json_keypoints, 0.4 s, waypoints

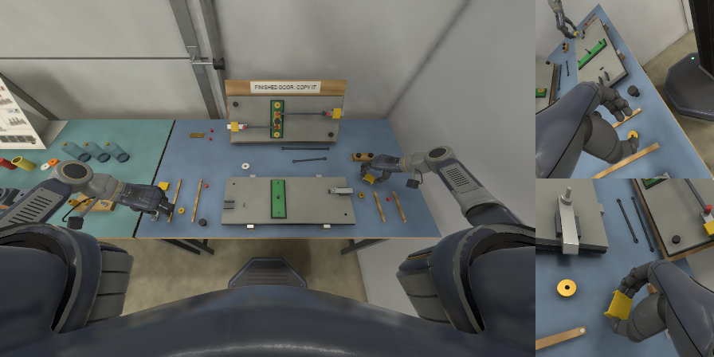R 481 -428 36, 1 0 -100, 63 78 0, 35, tips 15 22 124, 24 72 125, 6 72 125, -10 41 57, -21 41 52. L 302 359 108, 0 0 -100, 0 100 0, 32, tips 15 -24 124, 24 -70 125, 6 -70 125, -10 -40 66, -22 -39 60. Base. Head 0 60. Camera 99 0 692, 50 0 -87, 0 -100 0
{"right": {"points": [480.3, -427.9, 155.9, 463.7, -449.5, 35.8, 498.4, -406.6, 36.0], "thumb": [14.8, 21.7, 124.3], "index": [24.2, 71.8, 125.2], "middle": [6.4, 71.9, 125.3], "ring": [-9.5, 41.2, 57.0], "little": [-21.4, 40.7, 52.0]}, "left": {"points": [302.9, 359.4, 227.9, 302.5, 385.2, 107.9, 302.5, 333.5, 108.0], "thumb": [14.9, -23.6, 124.0], "index": [23.9, -70.4, 125.1], "middle": [6.3, -70.1, 125.1], "ring": [-10.0, -39.9, 66.3], "little": [-21.7, -39.0, 59.8]}, "base": [0.0, 0.0, 0.000], "head": [0.001, 1.049]}

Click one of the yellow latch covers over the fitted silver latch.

{"right": {"points": [470.5, -409.6, 199.8, 456.1, -423.4, 79.7, 485.6, -395.5, 79.8], "thumb": [15.9, 36.3, 121.4], "index": [23.4, 64.6, 123.6], "middle": [6.0, 64.5, 123.4], "ring": [-10.1, 42.8, 55.6], "little": [-21.1, 40.7, 52.0]}, "left": {"points": [303.0, 359.6, 227.9, 302.5, 385.4, 107.9, 302.5, 333.5, 108.0], "thumb": [15.1, -23.3, 123.9], "index": [23.8, -70.5, 125.0], "middle": [6.3, -69.9, 125.0], "ring": [-10.1, -39.9, 66.4], "little": [-21.5, -39.0, 59.9]}, "base": [0.2, 0.1, 0.000], "head": [0.002, 1.047]}
